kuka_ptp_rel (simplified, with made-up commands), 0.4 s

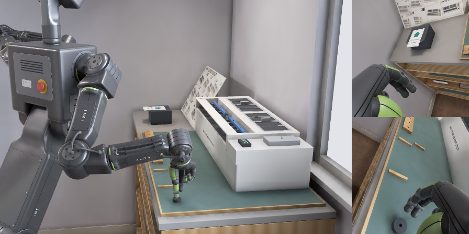R joints -46 15 72 113 86 -94 -74, 84 -486 53, 0 0 -100, 87 50 0, 37, tips 15 21 124, 24 73 125, 7 72 125, -10 40 66, -22 39 59. L joints 123 71 -119 136 65 -69 70, 408 250 250, 1 0 -100, -100 1 -1, 47, tips 15 -16 125, 24 -78 126, 6 -78 126, -10 -40 66, -21 -39 59. Torso joints 450. Base. Camera -948 -1238 639, 78 57 -26, 59 -80 1

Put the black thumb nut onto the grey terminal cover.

R: PTP_REL {A1 0.30, A2 -0.69, A3 -0.98, A4 -0.56, A5 -0.87, A6 0.73, A7 -1.07}
R: GRIP(34.3)
R: SET_thumb({thumb_x 0.0, thumb_y 3.1, thumb_z 0.0})
R: SET_index({index_x 0.0, index_y -2.6, index_z 0.0})
R: SET_middle({middle_x 0.0, middle_y -3.2, middle_z 0.0})
